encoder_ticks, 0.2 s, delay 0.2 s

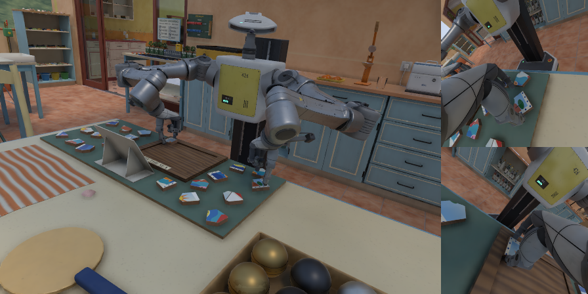R joints 78 39 -64 99 129 -102 -97, 494 -65 37, -10 4 -99, -99 5 10, 26, tips 14 20 134, 16 76 135, 7 47 72, -11 45 64. L joints 52 71 -36 97 124 -105 -88, 531 371 55, -2 -1 -100, 67 74 -2, 45, tips 12 -9 134, 16 -93 135, 6 -47 80, -11 -43 72. Torso joints 528. Base. Camera 1250 690 444, -77 -52 -37, -58 81 8
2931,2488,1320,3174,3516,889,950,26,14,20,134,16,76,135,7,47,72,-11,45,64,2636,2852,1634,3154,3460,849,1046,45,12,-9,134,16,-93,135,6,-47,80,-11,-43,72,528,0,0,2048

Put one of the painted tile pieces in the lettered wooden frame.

2930,2488,1321,3174,3516,889,949,11,13,25,133,17,71,134,7,47,72,-11,45,64,2635,2851,1633,3153,3457,850,1044,45,11,-8,134,16,-92,135,6,-47,80,-11,-44,72,528,0,0,2048
